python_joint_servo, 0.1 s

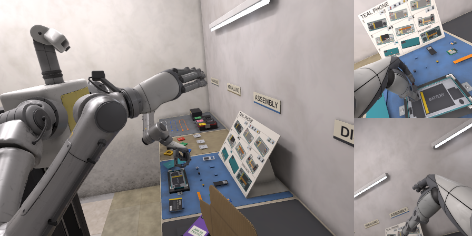R joints 13 59 19 129 -103 40 -113, 507 -222 553, 36 90 -24, 88 -24 41, 104, tips 9 -10 133, 25 112 135, 7 113 135, -11 113 131. L joints 42 68 -94 131 2 -62 119, 469 224 62, -3 -22 -98, -98 -19 7, 0, tips 18 -39 123, 19 -63 125, 7 -47 73, -11 -44 64. Torso joints 833. Base. Camera 512 -777 628, -4 96 -28, 99 0 -13
right.servo_j([0.235, 1.037, 0.325, 2.258, -1.795, 0.698, -1.971])
right.gripper.move(0.104)
right.move_thumb(0.009, -0.010, 0.133)
right.move_index(0.025, 0.112, 0.135)
right.move_middle(0.007, 0.113, 0.135)
right.move_ring(-0.011, 0.113, 0.131)
left.servo_j([0.739, 1.184, -1.632, 2.279, 0.042, -1.089, 2.070])
left.gripper.move(0.000)
left.move_thumb(0.018, -0.039, 0.123)
left.move_index(0.019, -0.063, 0.125)
left.move_middle(0.007, -0.047, 0.073)
left.move_ring(-0.011, -0.044, 0.064)
torso.move(0.833)
base.move(0.000, 0.000, 0.000)

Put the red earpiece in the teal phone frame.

right.servo_j([0.238, 1.038, 0.323, 2.256, -1.796, 0.699, -1.970])
left.servo_j([0.638, 1.268, -1.634, 2.295, -0.055, -0.984, 2.100])
left.move_thumb(0.019, -0.045, 0.121)
left.move_index(0.020, -0.058, 0.122)
left.move_ring(-0.011, -0.044, 0.065)
